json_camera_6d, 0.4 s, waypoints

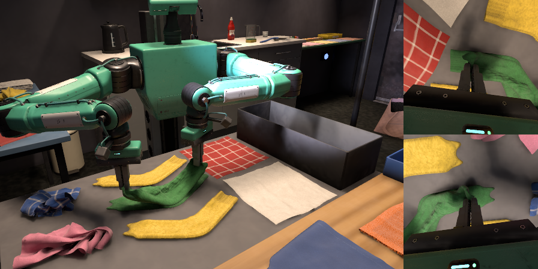R -213 136 820, 2 91 40, -100 5 -5, 3. L -12 83 934, 1 92 40, -52 34 -78, 4. Base. Camera 534, -2 -92 -40
{"right": {"position": [-0.213, 0.136, 0.820], "rotation": [0.070, 0.401, -0.913, -0.997, 0.050, -0.055], "gripper": 0.003}, "left": {"position": [-0.012, 0.083, 0.934], "rotation": [0.855, 0.197, -0.480, -0.519, 0.344, -0.782], "gripper": 0.004}, "base": [0.000, 0.000, 0.000]}

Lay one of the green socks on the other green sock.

{"right": {"position": [-0.224, 0.158, 0.848], "rotation": [0.071, 0.402, -0.913, -0.997, 0.051, -0.055], "gripper": 0.002}, "left": {"position": [-0.023, 0.105, 0.963], "rotation": [0.854, 0.198, -0.481, -0.520, 0.344, -0.782], "gripper": 0.005}, "base": [0.000, 0.000, 0.000]}
